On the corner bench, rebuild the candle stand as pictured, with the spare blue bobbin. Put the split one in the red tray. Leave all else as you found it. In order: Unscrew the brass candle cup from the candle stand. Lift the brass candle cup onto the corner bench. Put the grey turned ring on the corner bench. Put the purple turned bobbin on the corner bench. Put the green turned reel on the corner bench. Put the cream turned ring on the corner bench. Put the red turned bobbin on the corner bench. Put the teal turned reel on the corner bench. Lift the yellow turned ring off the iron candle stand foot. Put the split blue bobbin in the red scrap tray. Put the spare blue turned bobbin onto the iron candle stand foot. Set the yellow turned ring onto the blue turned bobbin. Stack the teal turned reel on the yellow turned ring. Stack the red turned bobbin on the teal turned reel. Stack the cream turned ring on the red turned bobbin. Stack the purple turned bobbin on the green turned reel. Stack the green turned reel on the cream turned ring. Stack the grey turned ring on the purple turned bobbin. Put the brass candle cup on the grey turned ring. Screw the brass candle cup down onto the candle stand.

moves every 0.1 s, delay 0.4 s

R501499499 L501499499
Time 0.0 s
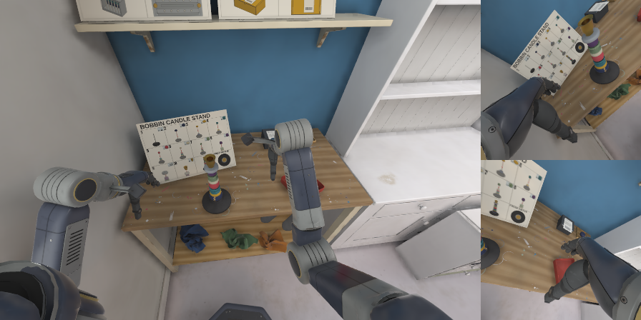C545 R528613357500600500511500599096t515488623i521606624m504606625r487607622l472604602e542621284 L428620328500600500489500401096t515512623i521394624m504394625r487393622l472396602e405625253

hold
Ri501500500r500489501l500498501
Ri502500500m501500500r500458494l502476507
Rm502500500r502437467l506446496
Rm502500500r503452448l507440467
Ri501500500l505464455
Rl501491467
Rl500501486
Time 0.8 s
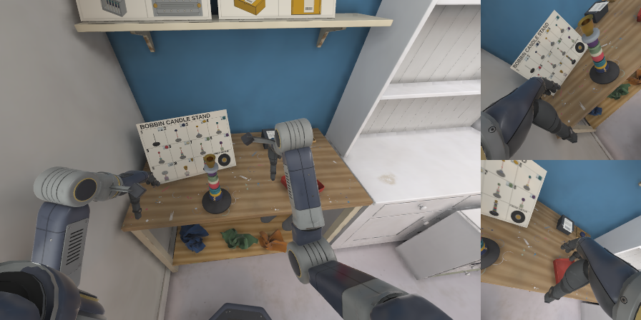C545 R528613357500600500511500599096t515488623i523605624m505606625r488560612l475574609e542620284 L428620328500600500489500401096t515512623i521394624m504394625r487393622l472396602e404625253

Rr500500498l500501496
Rr500500496l500501497 Lm500502500
Li498500500m500519499r500511501l500502501
Li496500500m500544485r500542494l502524507
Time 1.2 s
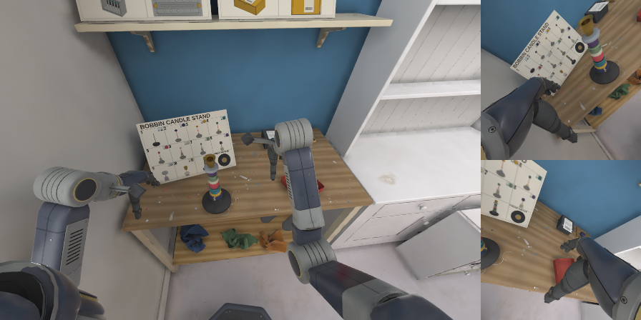C545 R528613357500600500511500599096t515488623i524605624m506606625r490540570l479538563e542620284 L428620328500600500489500401096t515512623i521394624m504394625r487393622l472396602e404625253

Li495500500m501554462r502563467l506554496
Lm502539457r503549448l507560467
Li498500500m501516471l505536455
Lm501503489l501509467
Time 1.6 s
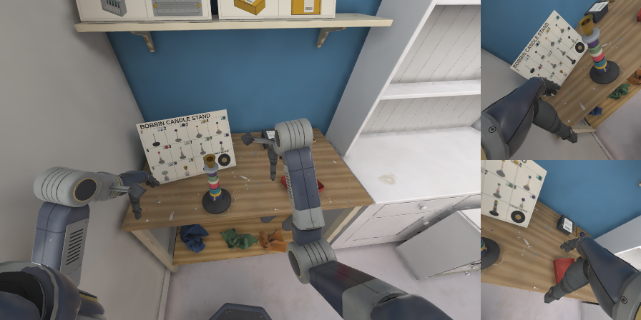C545 R528613357500600500511500599096t515488623i524605624m506606625r490540567l478539560e542620284 L428620328500600500489500401091t515512623i519394624m504418622r487412622l472404606e404625253

Lm501501494r500500496l500499486
Lm500500495r500500498l500499496
Lr500499496l500499497 B501497504
Lm500500499 B503491514
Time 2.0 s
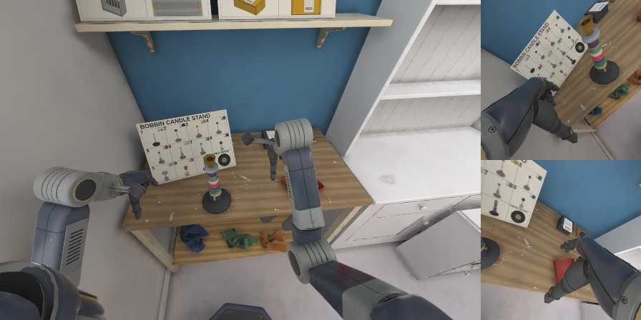C545 R528613357500600500511500599096t515488623i524605624m506606625r490540567l478539560e542620284 L428620328500600500489500401072t515512623i515395624m506456579r490461571l479462565e404625253

B506482528
L503499499 B509473541
B512466552
R503500499 B514460561
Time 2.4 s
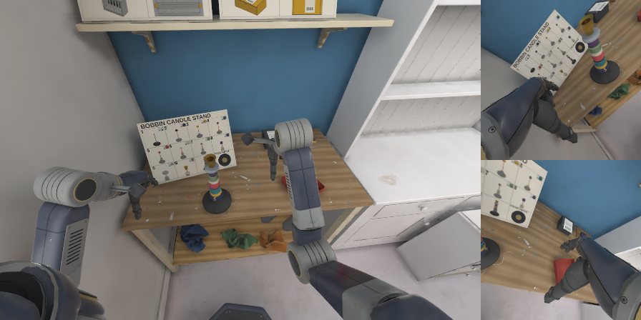C545 R529613357500600500511500599096t515488623i524605624m506606625r490540567l478539560e543621284 L428620328500600500489500401072t515512623i515394624m506457574r490460567l478461560e405625253

B516456568
B517454572
B518454573
B517455571
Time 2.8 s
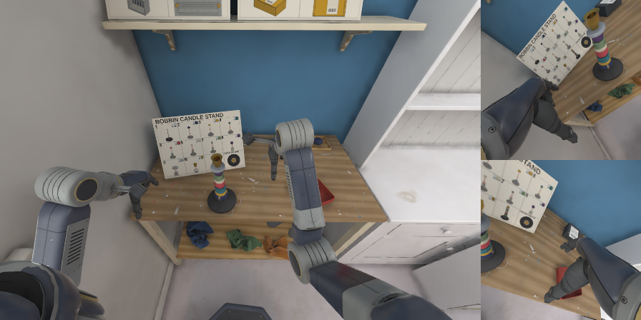C545 R529613357500600500511500599096t515488623i524605624m506606625r490540567l478539560e543621284 L428620328500600500489500401072t515512623i515394624m506457574r490460566l478461560e405625254

B516458566
B514462559
B511468549
B508476538
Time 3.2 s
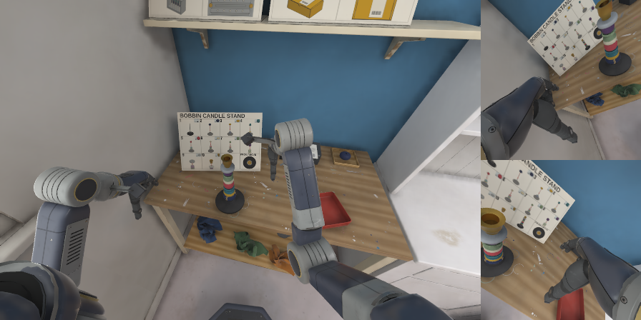C545 R528613357500600500511500599096t515488623i524605624m506606625r490540567l478539560e542620284 L428620328500600500489500401072t515512623i515394624m506457574r490460566l478461560e404625253

B505485524
B502494510
hold
hold
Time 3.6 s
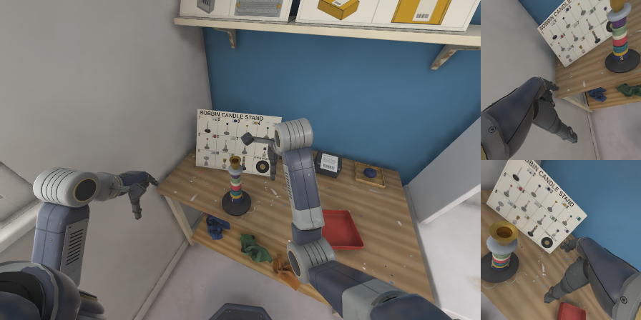C545 R528613356500600500511500599096t515488623i524605624m506606625r490540567l478539560e541620283 L427620328500600500489500401072t515512623i515394624m506457574r490460566l478461560e404625253

hold
hold
hold
R497495499500503500500t500507501i500489501m500493500 L505500502500498498500t500493502i500507502
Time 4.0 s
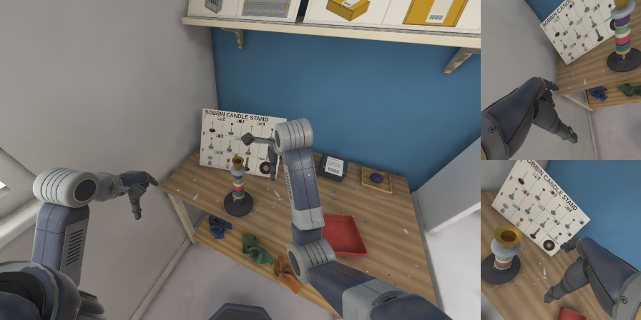C545 R528613356500600500511500599096t515488623i524605624m506606625r490540567l478539560e543621284 L428620328500600500489500401072t515512623i515394624m506457574r490460566l478461560e405625253

R489489500500506500500t500512501i500485501m500488500 L509502505501496495500t500488502i500511502
R482483501500510500500t500513501i500487500m500488500 L514504509502494491500t500489501i500512501
R477478501500514500500t500512500i500489500m500488500 L518505513502492488500t500490500i500511500
R474475501500516500500t500513500i500488500m500488500 L521505515502491487500t500499500i500499500
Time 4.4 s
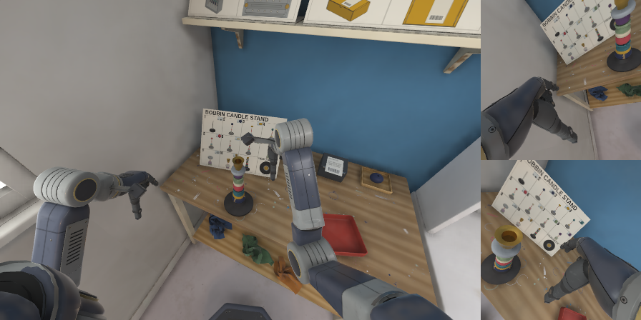C545 R527612357500600500513500599096t515490624i524602625m506604625r490540567l478539560e542620284 L428620329501600500490500401069t515511623i515396624m506457574r490460566l478461560e405625253

R473474502500516500500t500512500i500494500m500488500 L522505515502491487500t500496500i500505500m500500499r500500498l501500499
R473474502501516500500t500505500i500495500m500495500 L522505514503491487500t500498500i500503500m500499500r500500499l501500500
R474475501501516500500t500503500i500497500m500495500 L522506514503491487500i500503499m500499500
R478479500500516500500t500503500m500496500e469473502 L522506514503491487500t500498500i500501500m500500501r500500501
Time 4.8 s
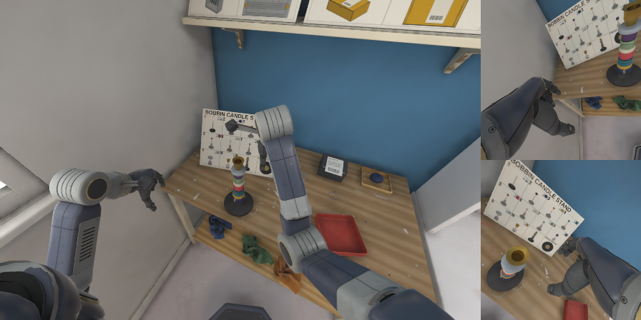C545 R518603358500600500532501595063t515507624i524583626m506587625r490540567l478539560e534612290 L436623334517598503501503400050t515498625i515409626m506457574r490460566l478461560e411629255

R482486500500516500500m500497500r500501499e466478495 L522506515503491487500t500501500i500499500m500501500
R485498500500515500500e474486493 L522506514502490487500t500497500i500505500m500501499r500499500
R488509500500514500500t500503500i500498500m500498500e483492494 L522506514502490486500t500499500i500501500m500500499
R493513500500511500500t500501500i500499500m500499500e489498493 L522506514503491487500i500502500
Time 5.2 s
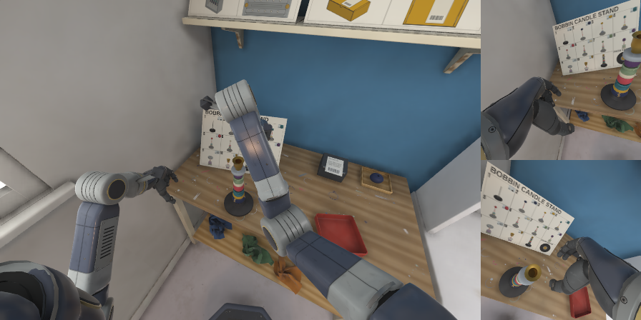C545 R507593359500600500554500584050t515514624i524578625m506579625r490540567l478539560e522600294 L447626341536593510516504401047t515496625i515412625m506456574r490460566l479461559e419633255

R498513499500508500500e491502492 L521506513503492488500t500499500i500498500m500500501
R501508499t500499500i500501500m500501500e495502495 L517505510502493490500
L511503506501495493500r500501500
R501500499501500500500 L506501503
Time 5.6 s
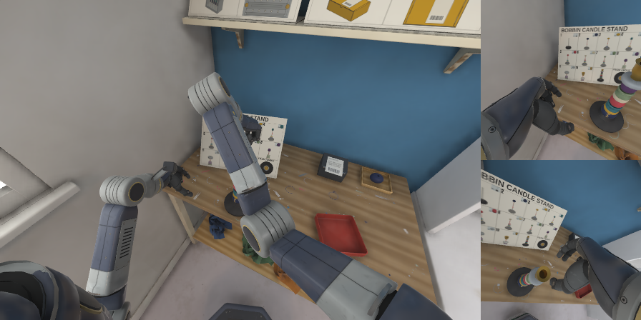C545 R501595359500600499571501571045t515517624i524577625m506577625r490541566l478539560e513595291 L457628349552583519530502405044t515494625i515414626m506457574r490459566l479461560e427636253

hold
R500499498500500500500
L500499498
R501501498
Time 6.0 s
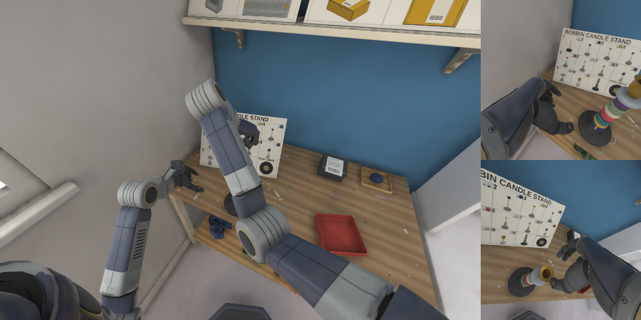C545 R501598360500600500573500568047t515516624i524578625m506578625r490541566l478539560e512596289 L462630352559577524538500407044t515494625i515413625m506457575r490460566l479461560e431637252

R499509498500499500500
R496517498500497500500
R496523497500497500500
R497526497500498500500t500503500i500496500m500496500
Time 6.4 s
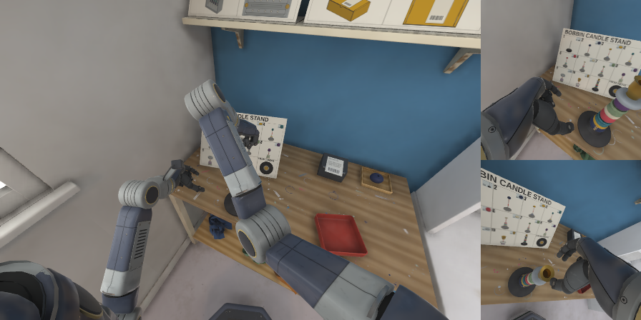C545 R501598359500600500573500568047t515516624i524578625m506578625r490541566l478539560e512596289 L462630352559577524538500407044t515494625i515413625m506457575r490460566l479461560e431637252

R498524498t500509499m500496499l501500499
R500520499t500503500m500497500l501500500
R501512499t501509499i500495499m500495499r500500499l500500499
Rt500498500i500501500m500500501r500500501l500500501
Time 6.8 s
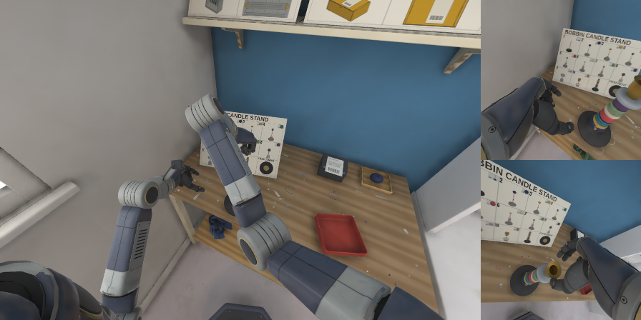C545 R499607359500600500571500571045t515516624i524577625m506577625r490541566l478539560e513602286 L462630352559577524537500407044t515494625i515413625m506457575r490460566l479461560e431637252

Ri500501500m500501500
Rt500498500i500497500m500497500
Rt500499500m500495500
Ri500496500
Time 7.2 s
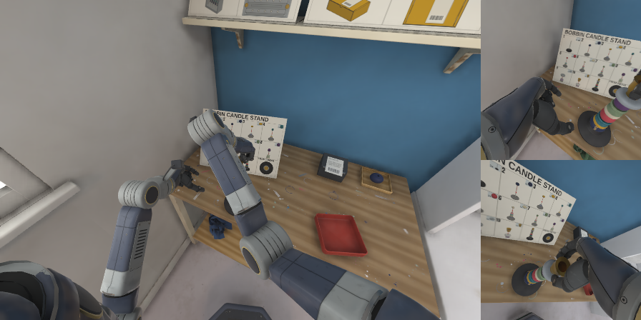C545 R498613359500600500570500571034t515523624i524572625m506572625r490541565l479539559e514606284 L462630352559577524537500407044t515494625i515413625m506457575r490460566l479461560e431637252

Ri500496500m501500500
Ri500496500
Ri500501500m500499500l500500499
Rt500508499i499497499m499495499r500500499
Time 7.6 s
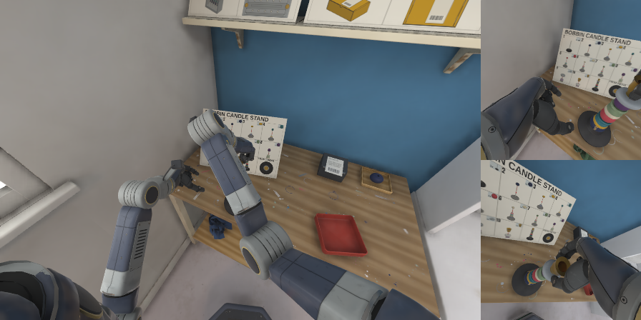C545 R498613359500600500570500571034t515520624i524568625m507570625r490541567l479539560e514605284 L462630352559577524537500407044t515494625i515413625m506457575r490460566l479461560e431637252

Rt501520496i499491498m499490497r500500497l500500497
Rt503529491i498485496m499485494
Rt503530489i498485495m500484493r500500497l501500497
Rt503531489i498483495m500482493r500500497
R501499499500498500500l501501498
R501499499500497500500r500500497l500500498
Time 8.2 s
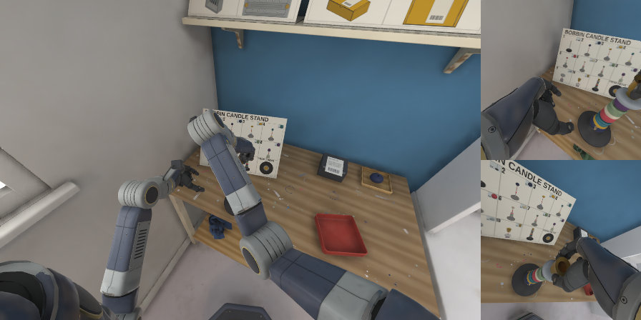C545 R498613359500600500570500571027t515525624i524567625m506568625r490541564l479539558e514605284 L462630352559577524537500407044t515494625i515413625m506457575r490460566l479461560e431637252

R501499499500495500500l500500498
R501499499500493500500r500500497l500500498
R500499499500493500500
R500499499501493500500m499484494r499501498l500501498
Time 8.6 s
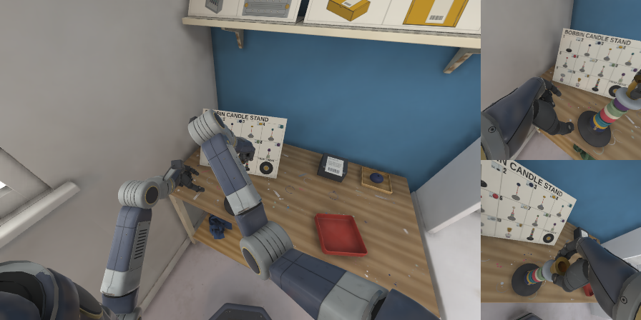C545 R498613359500600499569500573026t516525624i524566625m506567625r490540561l479540555e514606284 L462630352559577524537500407044t515494625i515413625m506457575r490460566l479461560e431637252

R500499499501493501500
R500499499500493501500
R500499499500492500500t499531488r500501499l500501499
R500499499500491500500
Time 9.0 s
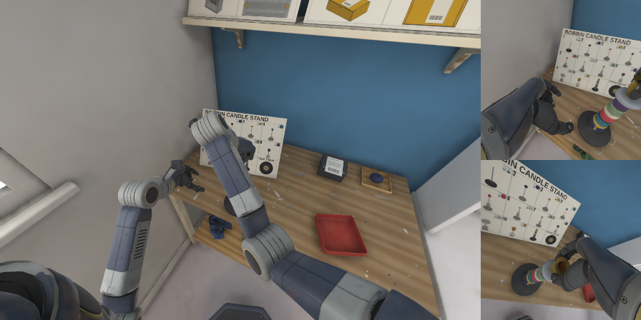C545 R498613359500600500561500579026t518525624i524566625m506566625r490541558l479540552e515608284 L462630352559577524537500407044t515494625i515413625m506457575r490460566l479461560e431637252

R500499499500491500500
R499499499500490500500t496531488r500501499
R499499499500489500500
R499499499500488500500t495531488
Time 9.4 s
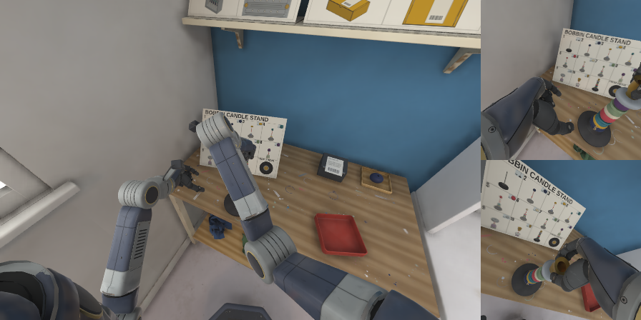C545 R499613359500600499552500585025t520526624i524566625m504566625r490542557l478542551e517610283 L462630352559577524537500407044t515494625i515413625m506457575r490460566l479461560e431637252

R499499499501487501500
R500499499501486501500t494531488
R500500499500484500500
R500500499500485500500
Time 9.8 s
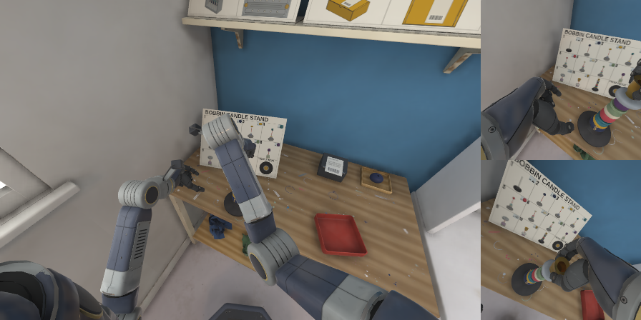C545 R498613359500600499539500592025t519526624i524566625m504566625r490543556l478542551e518611283 L462630352559577524537500407044t515494625i515413625m506457575r490460566l479461560e431637252

R501499499500491500500
Rt502530489m501483493
hold
hold
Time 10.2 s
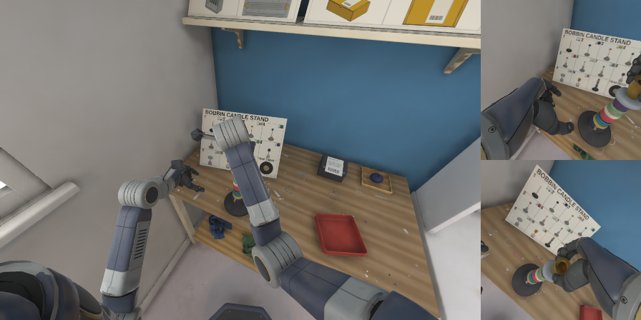C545 R498613359500600500518500598026t512526624i524565625m505568626r490543556l478542551e521614282 L462630352559577524537500407044t515494625i515413625m506457575r490460566l479461560e431637252

Rt504531489
R502500499500498500500t504528491i497487496m500485494
R502500499500491500500t503524493i497489497m500487495
R502500499499481501500t503521494i498491497m500489496
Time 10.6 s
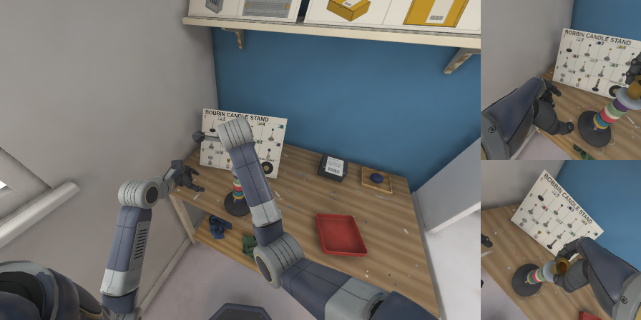C545 R498613359500600500515500599026t512525624i524565625m506568626r490543556l478542551e522614282 L462630352559577524537500407044t515494625i515413625m506457575r490460566l479461560e431637252

R502500499499467501500t502519495i498491497m500490496
R502500499500455500500t501517496i498492498
R502500498500449500500t501516496i498493498m500491497
R502500499500447501500t501516496m500492497
